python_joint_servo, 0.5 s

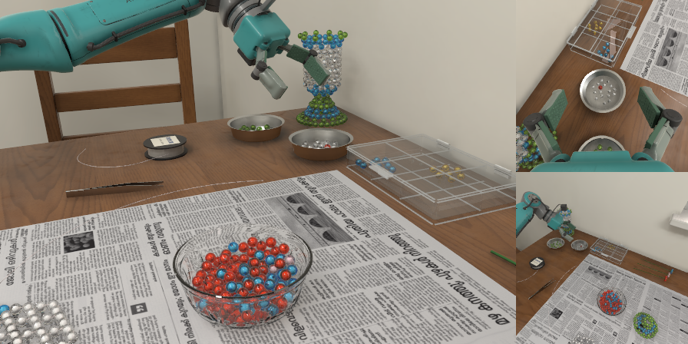R joints -13 40 64 -48 -88 -110, 1076 1 99, 36 -68 -65, -89 -47 0, 96. Camera 756 -684 270, 31 87 -38, 94 -34 -4
arm.servo_j([-0.225, 0.695, 1.124, -0.831, -1.539, -1.925])
arm.gripper.move(0.096)

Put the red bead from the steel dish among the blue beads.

arm.servo_j([-0.227, 0.743, 0.968, -0.873, -1.510, -1.798])
arm.gripper.move(0.048)
